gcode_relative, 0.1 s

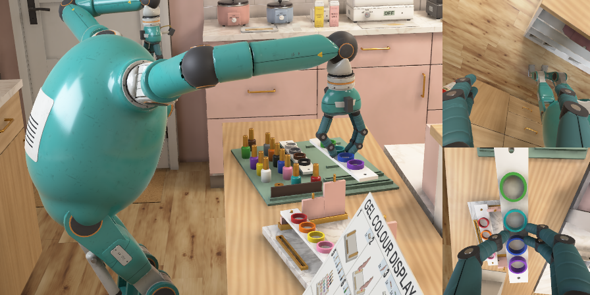R 364 -643 210, 3 0 -100, 99 -16 3, 24, tips 0 -20 145, 12 22 147, -12 20 146. L 265 349 218, 0 0 -100, 0 -100 0, 126, tips 0 75 145, 12 -74 147, -12 -74 147. Base. Camera -465 -1842 750, 38 86 -34, 91 -42 -4

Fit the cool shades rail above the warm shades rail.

T1 G91 G1 X-17.4 Y-20.6 Z0.8 A-0.1 B0.2 C0.6 S8.9
